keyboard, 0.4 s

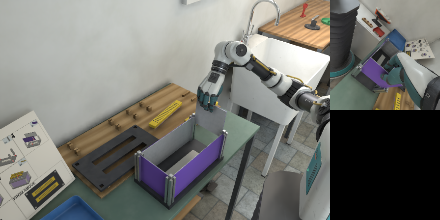R 203 652 899, 0 100 -3, -55 -3 -84, 0, tips 15 39 124, 20 53 126, 5 52 124, -12 49 122, -27 50 109. Base. Camera 1742, 2 60 80, 100 -4 0

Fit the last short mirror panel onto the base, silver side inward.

> f62
